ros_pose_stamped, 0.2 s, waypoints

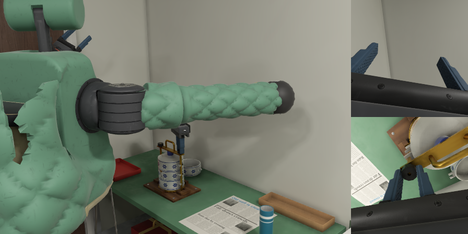R 692 -104 219, 0 0 -100, 69 73 0, 26. L 656 375 733, 71 -36 60, -20 -93 -32, 110. Camera -752 -838 819, 85 45 -27, 45 -89 -3
right_pose: {position: {x: 0.6924, y: -0.1042, z: 0.2190}, orientation: {x: 0.369, y: 0.929, z: 0.000, w: 0.001}}
right_gripper: {position: 0.0257}
left_pose: {position: {x: 0.6555, y: 0.3754, z: 0.7326}, orientation: {x: 0.403, y: -0.191, z: 0.894, w: 0.026}}
left_gripper: {position: 0.1100}

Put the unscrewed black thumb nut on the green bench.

right_pose: {position: {x: 0.6916, y: -0.1037, z: 0.2203}, orientation: {x: 0.260, y: 0.966, z: -0.001, w: 0.000}}
right_gripper: {position: 0.0000}
left_pose: {position: {x: 0.6549, y: 0.3755, z: 0.7320}, orientation: {x: 0.403, y: -0.191, z: 0.894, w: 0.026}}
